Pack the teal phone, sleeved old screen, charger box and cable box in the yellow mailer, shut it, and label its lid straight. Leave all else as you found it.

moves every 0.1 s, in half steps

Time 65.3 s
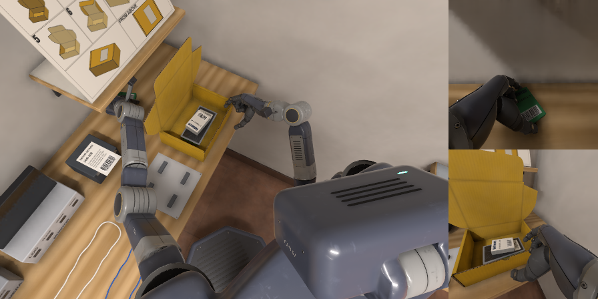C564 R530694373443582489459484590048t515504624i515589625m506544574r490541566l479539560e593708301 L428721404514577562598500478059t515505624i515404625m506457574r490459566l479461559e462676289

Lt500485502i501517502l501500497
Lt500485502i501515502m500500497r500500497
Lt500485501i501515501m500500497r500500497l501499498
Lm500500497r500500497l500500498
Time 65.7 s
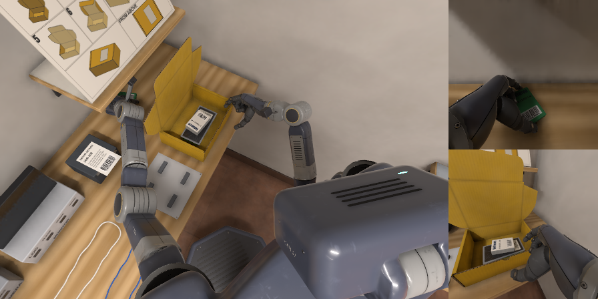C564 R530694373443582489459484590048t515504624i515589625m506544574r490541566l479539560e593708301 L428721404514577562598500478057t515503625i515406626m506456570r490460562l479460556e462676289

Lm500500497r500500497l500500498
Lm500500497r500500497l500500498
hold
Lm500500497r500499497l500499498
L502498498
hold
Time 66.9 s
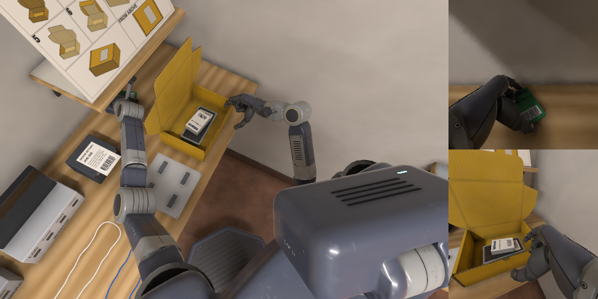C564 R530694373443582489459484590048t515504624i515589625m506544574r490541566l479539560e593708301 L428719404514577563597500478057t515503625i515406626m506455563r490458556l478458551e462677288

L502472440513512506500e471560421
L509472420513512506500e485568407
L519466410509508505500e498564409
L529462407501502506500e511554421
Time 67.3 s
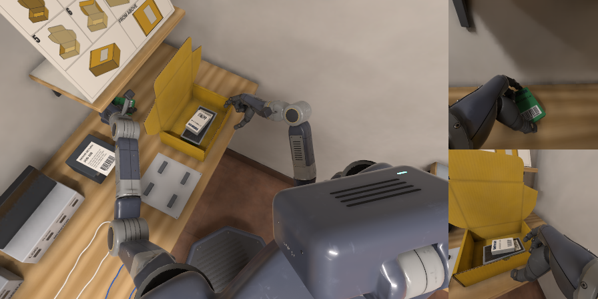C564 R530694373443582489459484590048t515504624i515589625m506544574r490541566l479539560e593708301 L430712388516572568596506471057t514503625i515406626m506455563r490457556l478459551e458691268

L535460408495496505500e519542436
L539460408493494505500e524534447
L539460408491494505500
L539460408490492503500t502485502r500499500
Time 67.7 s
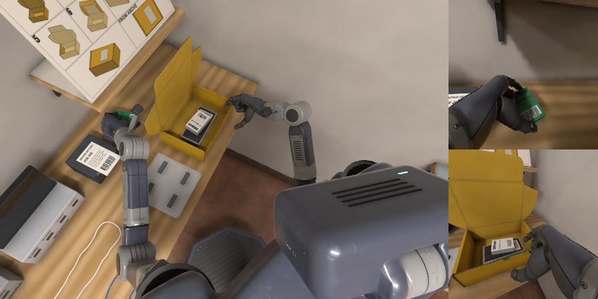C564 R530694373443582489459484590048t515504624i515589625m506544574r490541566l479539560e593708301 L438703368510575565596509475057t514503625i515406626m506455563r490457556l478459551e463700255

L539462408490492503500
L548474414486492500500
L559488421480494495500e516508490
L572496435479496491500
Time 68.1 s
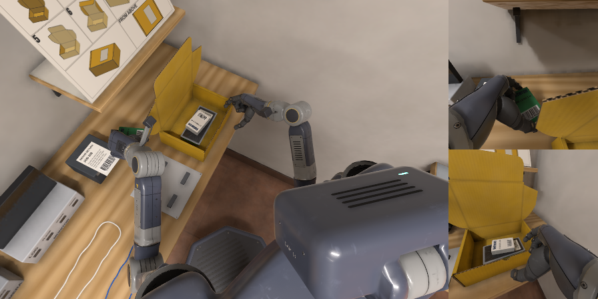C564 R530694373443582489459484590048t515504624i515589625m506544574r490541566l479539560e593708301 L448698349507582557598506480057t516503625i515405626m506455563r490457556l478458551e469704249

L582500449480498487500
L591494468486504486500
L597486485494510487500
L596484503499514490500
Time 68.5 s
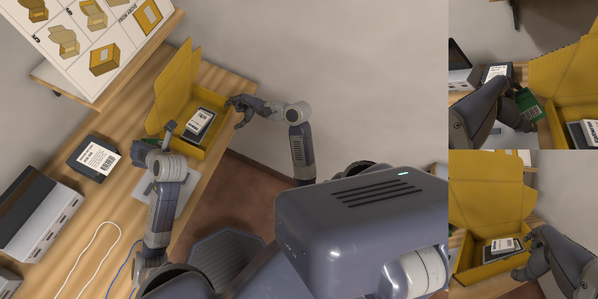C564 R530694373443582489459484590048t515504624i515589625m506544574r490541566l479539560e593708301 L468697341516586549597495477057t516503625i515405626m506455563r490457556l478458551e472704252

L592486521503514492500e497488538
L579494545507512495500e492482545
L565500568508512499500
L559502581510514501500
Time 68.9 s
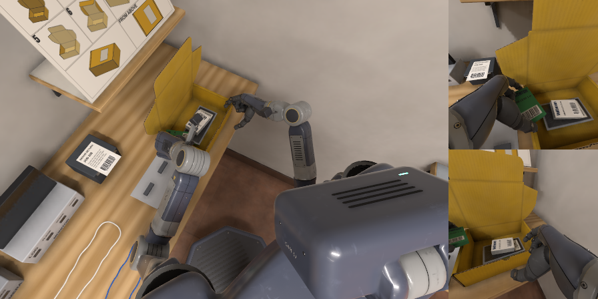C564 R530694373443582489459484590048t515504624i515589625m506544574r490541566l479539560e593708301 L485695351523583551594493468057t516503625i515405626m506455563r490457556l478458551e471701262

L555500586512512502500
L553500586514512502500
L553502584514512502500
L541502566510510501500t500486501
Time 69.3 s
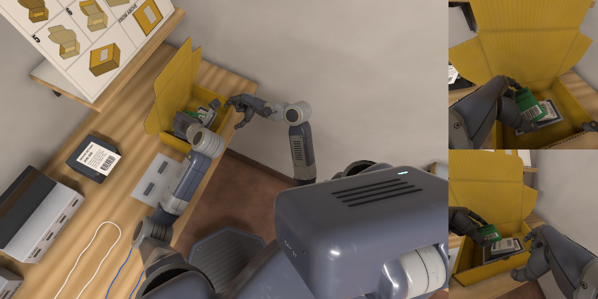C564 R530694373443582489459484590048t515504624i515589625m506544574r490541566l479539560e593708301 L498696370527579555591498459057t516503625i515405626m506455563r490457556l478458551e473695273

L526500544508506501500e502482527
L513498522
hold
L500498498
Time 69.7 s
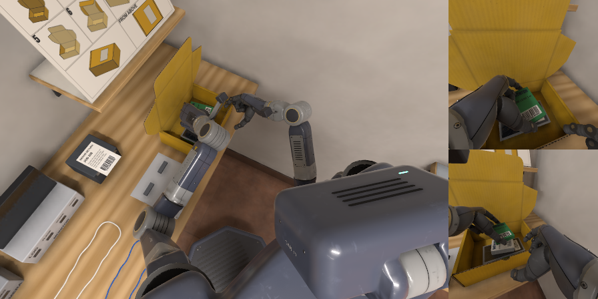C564 R530694373443582489459484590048t515504624i515589625m506544574r490541566l479539560e593708301 L502696377528577557590500457057t515502625i515405626m506455563r490457556l478458551e473693277

hold
L498500498
L498508498
L498520500
L496538499
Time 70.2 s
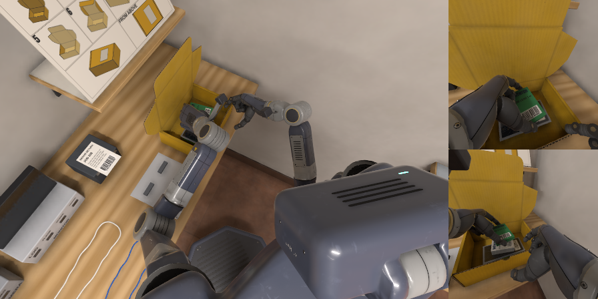C564 R530694373443582489459484590048t515504624i515589625m506544574r490541566l479539560e593708301 L501698377528577557590500457057t515502625i515405626m506455563r490457556l478458551e474694276

L494552501
L494550501
L496538499
L498524498
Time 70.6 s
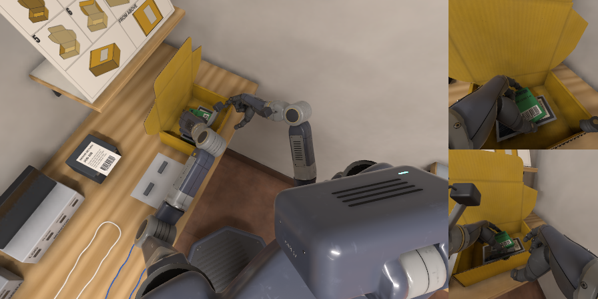C564 R530694373443582489459484590048t515504624i515589625m506544574r490541566l479539560e593708301 L500709378528577557590500457057t515502625i515405626m506455563r490457556l478458551e475697272

L498514498t500488501i500513501
Lt500495501i500505501
L500500498t500501500i500499500
Lt500502500i500498500
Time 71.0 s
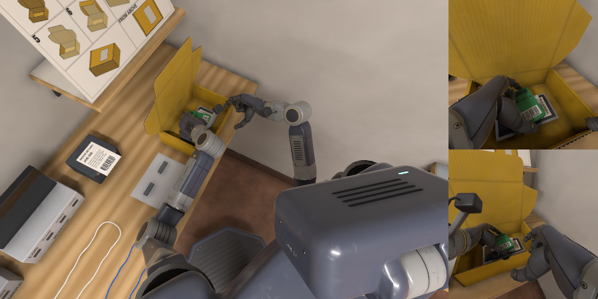C564 R530694373443582489459484590048t515504624i515589625m506544574r490541566l479539560e593708301 L500711378528577557590500457059t515504625i515404626m506455563r490457556l478458551e475697271

Lt500503500i500497500
Lt500503500i500497500
Lt500506499i500494499m500501504r500502503l500501501
Lt500504499i500495499m500502507r500501503l501502505
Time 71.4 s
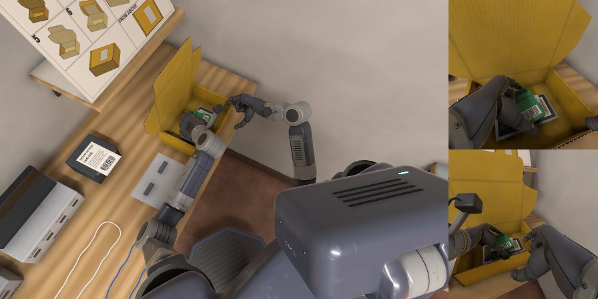C564 R530694373443582489459484590048t515504624i515589625m506544574r490541566l479539560e593708301 L500711378528577557590500457066t515508624i515399625m506456564r490457557l478459552e475697271

Lm500502507r500502507l500501504
Lm500500506l500501502
Lt500501500m500499504r500500503l500500502
Lm500499503r500500502
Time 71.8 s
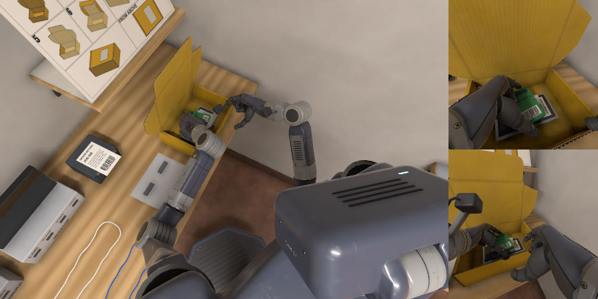C564 R530694373443582489459484590048t515504624i515589625m506544574r490541566l479539560e593708301 L500711378528577557590500457069t515511623i515397625m506457572r490459563l478461556e475697271

Lr500500502
Ll500500502
Lr500500501
hold
L501484496r500501501l501500501
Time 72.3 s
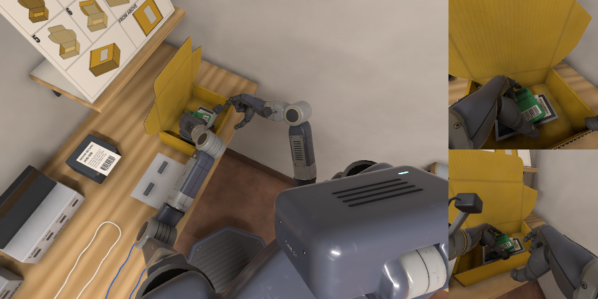C564 R530694373443582489459484590048t515504624i515589625m506544574r490541566l479539560e593708301 L500711378528577557590500457070t515511623i515397625m506457574r490459565l478460558e475697271

L503466496
L506440497500498498500e492480529
L510416497499498496500e492468543
L516400502497496492500e500458559
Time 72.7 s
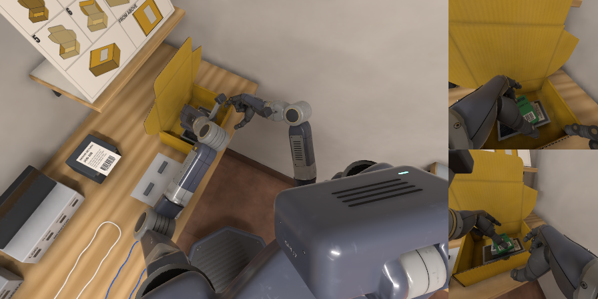C564 R530694373443582489459484590048t515504624i515589625m506544574r490541566l479539560e593708301 L502696378529577557591497458070t515511623i515397625m506457574r490460566l479460559e474694277

L521396507494492485500e511448568
L519414507494490485500e514450560
L516440504495492489500
L508466501497496494500
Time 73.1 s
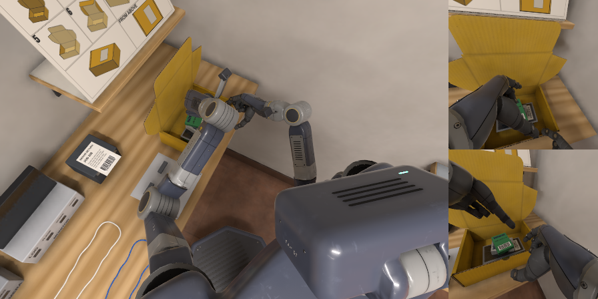C564 R530694373443581489459484590048t515504624i515589625m506544574r490541566l479539560e593708301 L506679379533576556592487464070t515511623i515397625m506457574r490460566l479460559e476684289

hold
hold
hold
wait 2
B500498501
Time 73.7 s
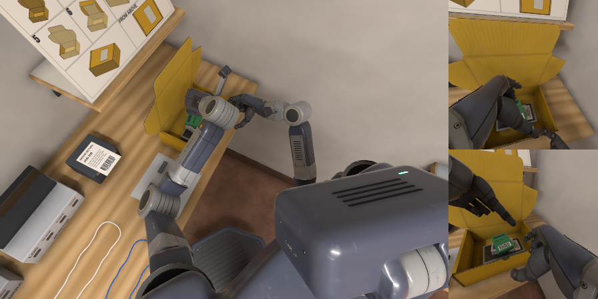C564 R530694373443582489459484590048t515504624i515589625m506544574r490541566l479539560e593708301 L506679379533576556592487464070t515511623i515397625m506457574r490460566l479460559e477683290

B498492506
B496482513
B495471521
B494461527
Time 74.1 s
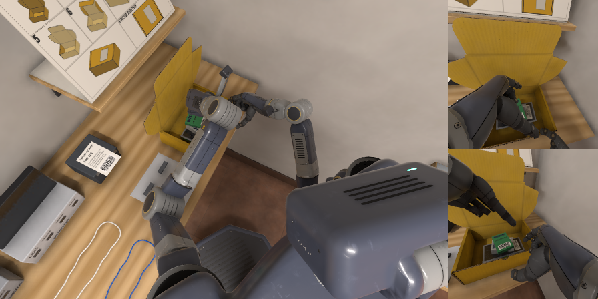C564 R531694374444582487455484588048t515504624i515589625m506544574r490541566l479539560e598708304 L507679379531576557594486467070t515511623i515397625m506457574r490460566l479460559e482683289

B492453533
B491447538
B491442542
B490438545
